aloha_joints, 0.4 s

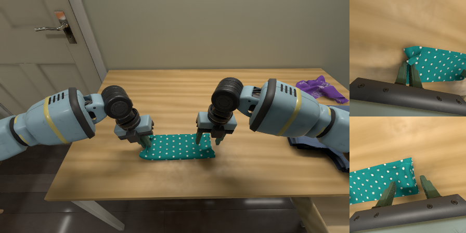R joints 102 31 -82 95 78 -86 62, 523 -117 812, 0 10 -100, 1 -100 -10, 62. L joints 99 33 -81 96 80 -77 61, 519 102 798, 0 -25 -97, 1 -97 25, 8. Torso joints 379. Base. Head 0 47. Camera 204 0 1281, 68 0 -73, 0 -100 0
[1.721, 0.583, -1.411, 1.675, 1.397, -1.336, 1.068, 0.07, 1.781, 0.538, -1.432, 1.653, 1.365, -1.492, 1.086, 0.56, 0.379, 0.000, 0.000, 0.000, 0.000, 0.821]

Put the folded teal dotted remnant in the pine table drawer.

[1.721, 0.582, -1.411, 1.674, 1.397, -1.337, 1.068, 0.07, 1.751, 0.532, -1.441, 1.640, 1.338, -1.464, 1.080, 0.56, 0.379, 0.000, 0.000, 0.000, -0.001, 0.818]
